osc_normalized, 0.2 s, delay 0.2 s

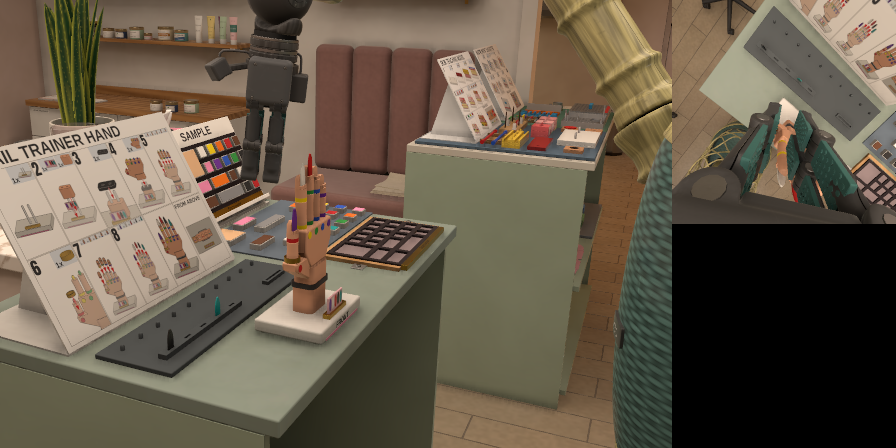R 682 -29 252, 11 4 -99, 25 -97 -1, 19. Camera 367 899 481, 21 -93 -30, -97 -23 2

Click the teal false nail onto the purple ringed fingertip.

[0.080, -0.029, -0.179, -0.006, -0.014, -0.570, 0.59]
